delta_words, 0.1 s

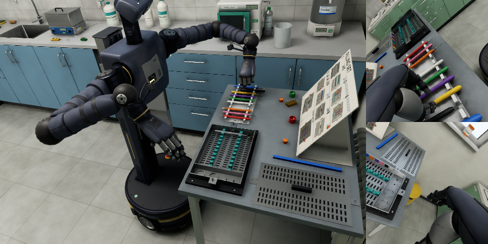R -132 624 664, 0 100 0, 86 0 -51, 96, tips 15 -12 123, 21 106 124, 4 106 125, -13 107 122, -28 104 102. L 216 768 1228, 1 100 4, 36 -4 93, 6, tips 15 -32 124, 15 -62 126, 7 -44 74, -10 -40 66, -22 -39 60. Base. Camera 1707, -8 61 79, 99 13 0

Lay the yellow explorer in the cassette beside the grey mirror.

R right 0 L down 12 open 1t500501500i500500500m500500500r500500500l500500500
